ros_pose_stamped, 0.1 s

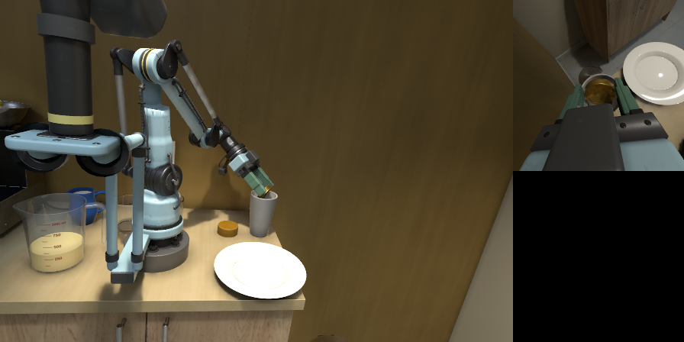R 289 131 156, 66 -39 -64, -50 -86 0, 58. Camera 100 -675 434, 18 95 -27, 98 -16 13
pose: {position: {x: 0.2894, y: 0.1306, z: 0.1558}, orientation: {x: 0.874, y: -0.235, z: 0.410, w: 0.112}}
gripper: {position: 0.0580}

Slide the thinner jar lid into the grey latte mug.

pose: {position: {x: 0.2893, y: 0.1306, z: 0.1559}, orientation: {x: 0.875, y: -0.235, z: 0.409, w: 0.112}}
gripper: {position: 0.0730}
